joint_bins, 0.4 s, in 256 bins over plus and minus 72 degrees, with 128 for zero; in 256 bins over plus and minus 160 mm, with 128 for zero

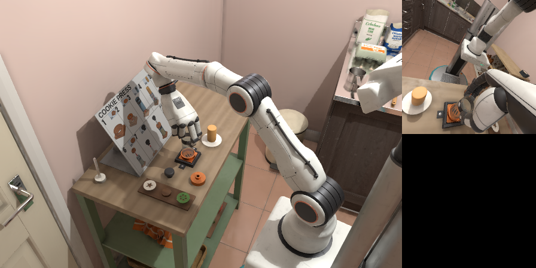R joints 13 44 63 -50 141 135, 590 -128 124, 0 -3 -100, -92 38 -1, 39, tips 21 37 176, 33 97 178, 9 97 178, -14 61 80, -31 59 72. Torso joints 511. Base. Camera 28 691 1057, 38 -62 -68, -85 -52 0

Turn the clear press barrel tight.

136 125 134 158 112 169 47 125 109 134 129 138 131 129 137 131 128 128 128 128 128 128 128 128 128 128
